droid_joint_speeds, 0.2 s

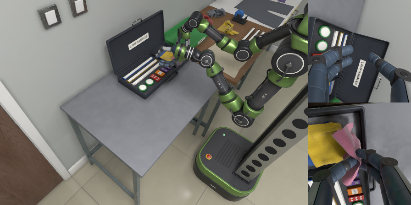R joints -17 34 82 -9 -84 -165, 664 -52 933, -12 0 -99, -99 0 12, 0, tips 0 -11 145, 12 1 147, -12 2 147. L joints 2 -2 136 -28 -42 -160, 590 312 1102, 76 29 -58, 54 20 82, 24, tips 0 22 145, 12 -20 147, -12 -20 147. Torso joints 599. Base. Camera 115 1000 1761, 37 -52 -77, -77 -63 5

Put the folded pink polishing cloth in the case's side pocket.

[0.00, -0.01, -0.13, 0.02, 0.03, 0.01, 1.00, 0.000, 0.000, 0.000, 0.000, 0.000, 0.000, 0.000, 0.000, 0.000, 0.00, 0.00, 0.00, 0.00, 0.00, 0.00, 0.80, 0.000, 0.000, 0.000, 0.000, 0.000, 0.000, 0.000, 0.000, 0.000, 0.000, 0.000, 0.000, 0.00]
